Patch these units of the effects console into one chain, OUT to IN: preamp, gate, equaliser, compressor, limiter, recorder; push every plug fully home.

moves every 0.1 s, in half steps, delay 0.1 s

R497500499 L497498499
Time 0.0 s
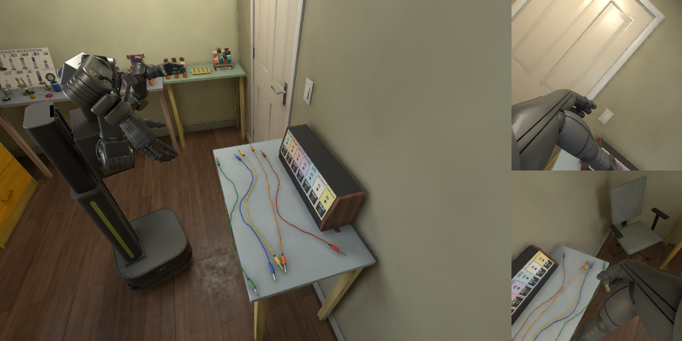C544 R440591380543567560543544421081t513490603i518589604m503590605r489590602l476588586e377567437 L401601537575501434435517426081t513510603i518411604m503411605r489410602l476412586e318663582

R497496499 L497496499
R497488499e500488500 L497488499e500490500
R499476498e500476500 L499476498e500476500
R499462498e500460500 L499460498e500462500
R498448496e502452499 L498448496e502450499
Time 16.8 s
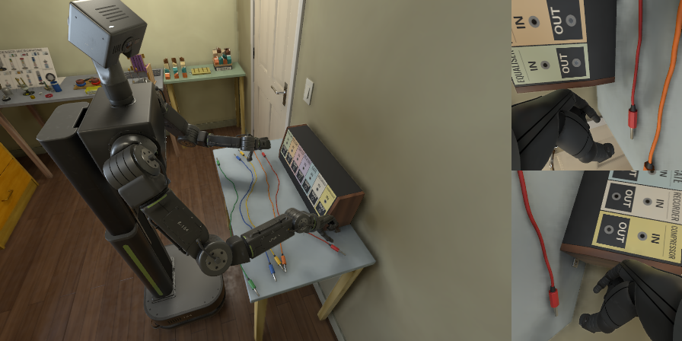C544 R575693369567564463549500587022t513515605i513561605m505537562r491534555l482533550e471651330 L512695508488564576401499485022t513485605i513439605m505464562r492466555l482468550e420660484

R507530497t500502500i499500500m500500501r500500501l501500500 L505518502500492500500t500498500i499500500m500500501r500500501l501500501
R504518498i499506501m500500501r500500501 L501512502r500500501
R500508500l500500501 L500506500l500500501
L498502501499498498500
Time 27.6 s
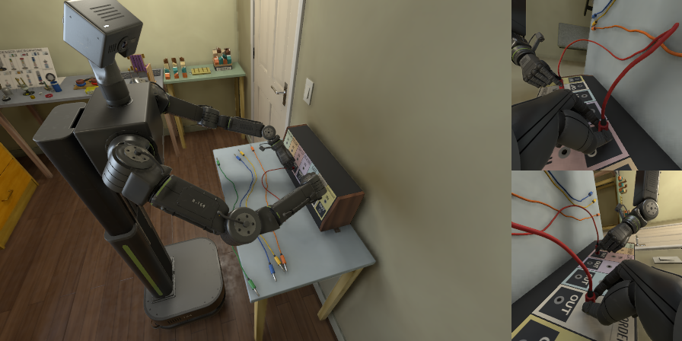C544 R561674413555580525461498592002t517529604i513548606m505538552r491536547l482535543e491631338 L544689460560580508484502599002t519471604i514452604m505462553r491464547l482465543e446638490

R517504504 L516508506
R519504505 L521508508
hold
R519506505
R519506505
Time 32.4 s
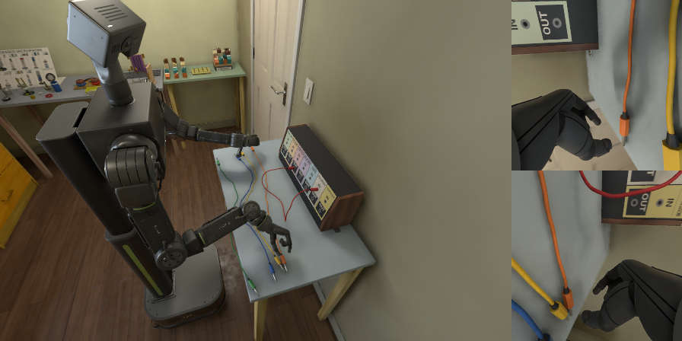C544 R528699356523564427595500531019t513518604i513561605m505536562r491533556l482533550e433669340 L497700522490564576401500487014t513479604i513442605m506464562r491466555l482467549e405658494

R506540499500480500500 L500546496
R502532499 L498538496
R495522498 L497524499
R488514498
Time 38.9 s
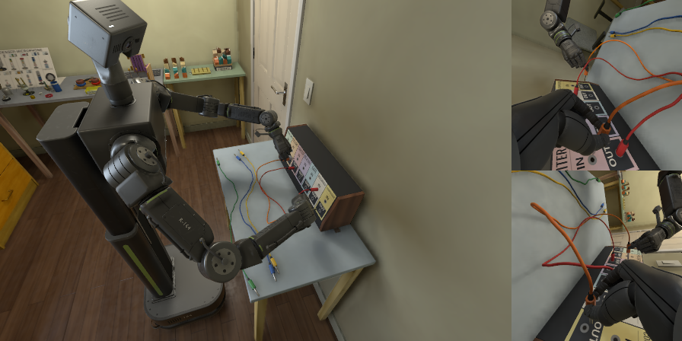C544 R551684392556579524462498593004t513527604i513548605m506538553r492536547l482535543e477638318 L535672458533594508473501596003t513472604i513451605m506462553r492464547l482465543e446629499

R511516506 L512498503498496512500
hold
hold
L498498501
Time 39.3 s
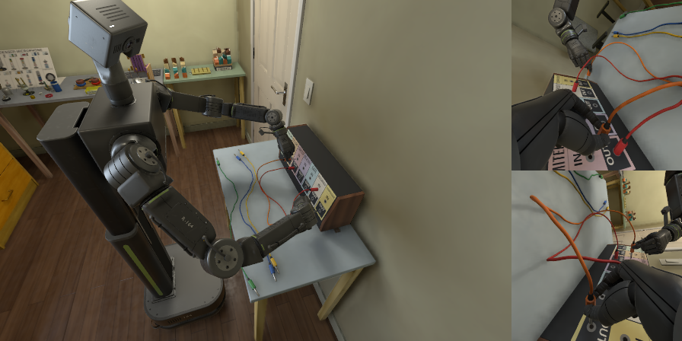C544 R552686393556579524463498593004t513527604i513548605m506538553r492536547l482535543e478639321 L537672458528596508472500596003t513472604i513451605m506462553r492464547l482465543e449627497

hold
hold
R503498501500502500500 L501500502
R505498502 L502500504
R505498502 L504500505
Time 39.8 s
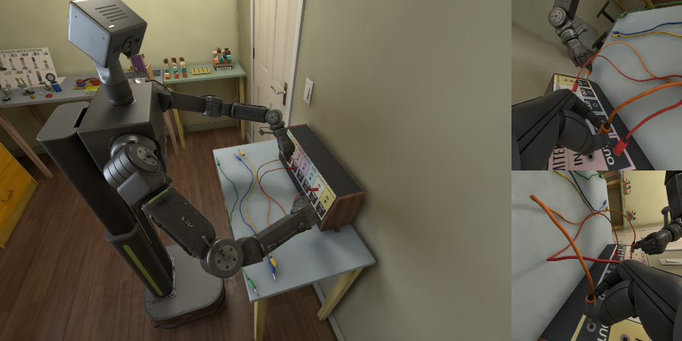C544 R553686393556579524463498593004t513527604i513548605m506538553r492536547l482535543e478639321 L537672458528596508472500596003t513472604i513451605m506462553r492464547l482465543e449627497

R508500503t502514495i502489496r500501500 L506500504
R508500503 L508500503
R508500503 L508502503
R509500505 L508502503
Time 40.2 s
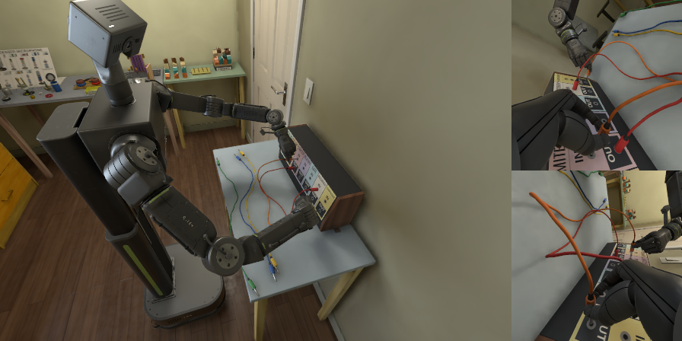C544 R554687393556579524463498593003t513528604i513549605m506538553r492536547l482535543e479639323 L539673459528596508472500596003t513472604i513451605m506462553r492464547l482465543e450627495

R508500503 L509502505
R505500502
hold
hold
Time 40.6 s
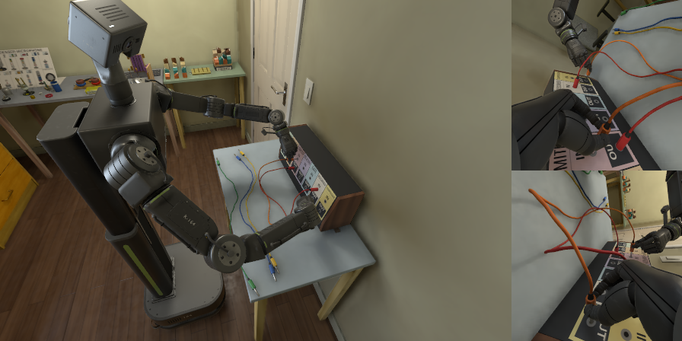C544 R556687394556579524463498593003t513528604i514549605m506538553r492536547l482535543e480639324 L540673459528596508472500596003t513472604i513451605m506462553r492464547l482465543e452627494

R498498501
hold
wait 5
R501498502t503521491i503480491m500500501 L499498503t503479491i504519491
R503500503t505530485i506472485 L503500503t504470485i506527485
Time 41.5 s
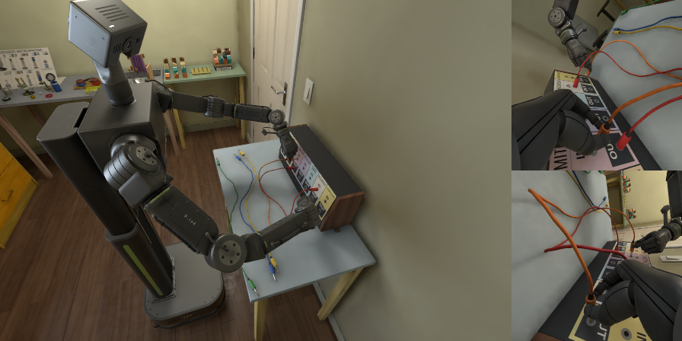C544 R556687394556579524463498593003t513528604i514549605m506538553r492536547l482535543e480639324 L540673459528596508472500596003t513472604i513451605m506462553r492464547l482465543e452627494

R511500504i505471484 L508502503502500490500i506528484
R516502506 L513504505505500481500t504470484i506529484
R518502507m500500499 L514504507506500473500t504474488i506526487
R523504508t504529485 L518506507507500471500t503473487i505528485
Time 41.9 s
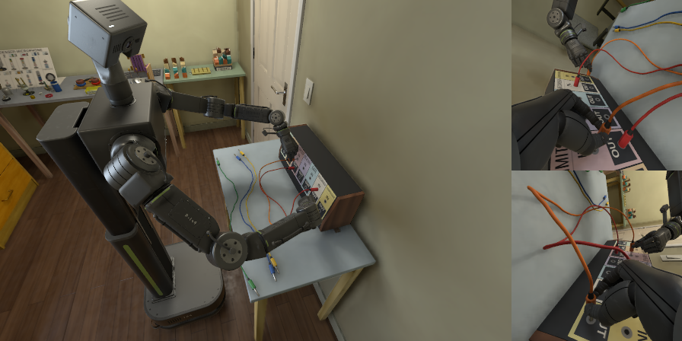C544 R558687395556579524463498593002t514529604i514549605m506538553r492536547l482535543e481639327 L542673460533594510472500596000t514470603i514451605m506462553r492464547l482465543e451628494

R529506507 L524508509509498470500t503472486i506529483
R534508509 L528512510509498470500
R532508508 L528512510
R534510509 L531512511505500487500
